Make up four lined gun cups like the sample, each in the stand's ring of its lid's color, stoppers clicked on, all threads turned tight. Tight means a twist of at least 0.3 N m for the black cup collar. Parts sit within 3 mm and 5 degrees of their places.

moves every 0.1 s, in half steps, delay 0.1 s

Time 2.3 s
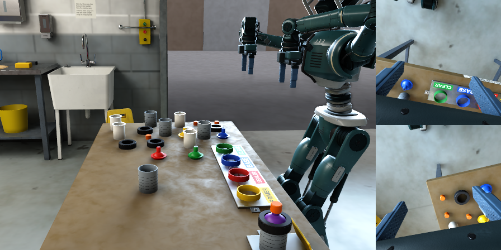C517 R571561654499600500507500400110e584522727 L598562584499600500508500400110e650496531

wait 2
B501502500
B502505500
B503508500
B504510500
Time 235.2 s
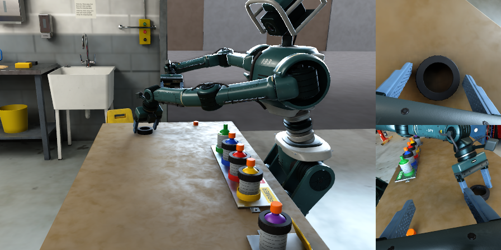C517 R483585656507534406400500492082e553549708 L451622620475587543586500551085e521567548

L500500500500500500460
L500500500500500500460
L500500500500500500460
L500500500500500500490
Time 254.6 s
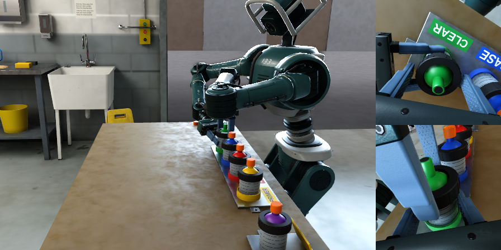C517 R538615560543534416411500455056e518565675 L536606560500600499544499410079e523558488

L500500500501390498500
L500500500500390500500
L500500500500390500500
L500500500500392500500
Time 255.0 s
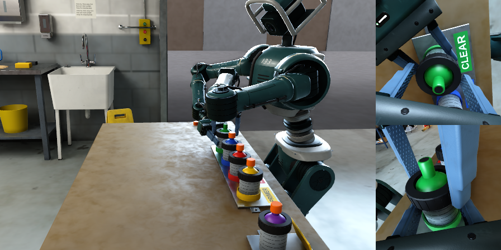C517 R538615560543534416411500455056e518565675 L536606561501600500596499473079e524560487

L500500500500392500500e500498500
L500500500500390500500
L500500500500390500500
L500500500500392500500
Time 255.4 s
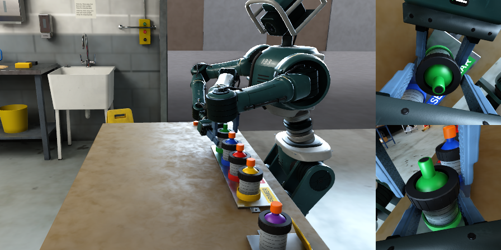C517 R538615560543534416411500455056e518565675 L536606560501600501585499553079e524560487

L500500500500390500500
L500500500500390500500
L502500501500392500500
L502500501500416500500
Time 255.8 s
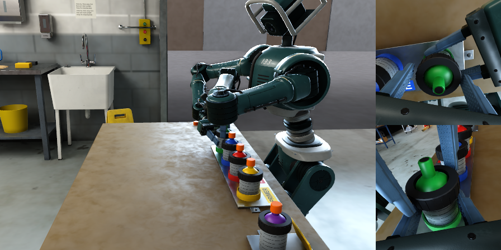C517 R538615560543534416411500455056e518565675 L536606560500600501517499599079e524562487

L500500500500460500500
hold
hold
L500500500500500500460
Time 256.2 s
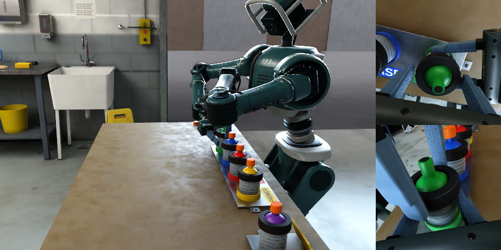C517 R538615560543534416411500455056e518565675 L536606561499600500489499599079e524563488

L500500500500500500460
L500500500500500500460
L499500502500500500460
L499500502500500500490
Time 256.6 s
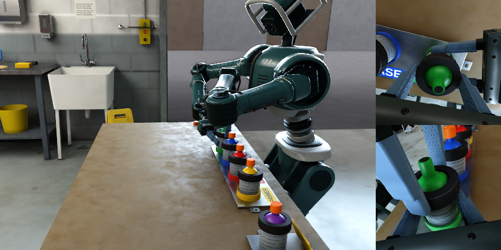C517 R538615560543534416411500455056e518565675 L536606561500600500489500599068e524563488

L500500500500500500490
L500500500500524500490
L500500500500564500500
L500500500500592500500
L500500500500600500500
